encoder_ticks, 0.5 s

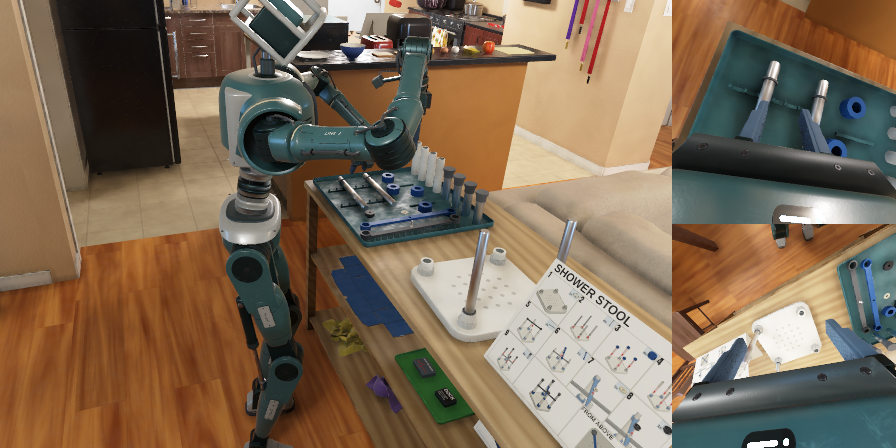R joints 104 43 -68 109 -68 115 -107, 377 -178 478, 0 0 -100, 0 100 0, 110. L joints 78 66 -115 98 56 -87 -24, 362 495 112, -16 59 -79, 94 35 7, 44. Torso joints 492. Base. Camera 65 -1410 909, 10 87 -48, 99 -9 4
3229,2541,1272,3291,1270,3360,828,110,2933,2797,743,3167,2686,1054,1779,44,492,0,0,2048

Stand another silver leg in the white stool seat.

3229,2541,1272,3290,1270,3360,827,110,2908,2746,679,3186,2654,1007,1808,44,492,0,0,2048
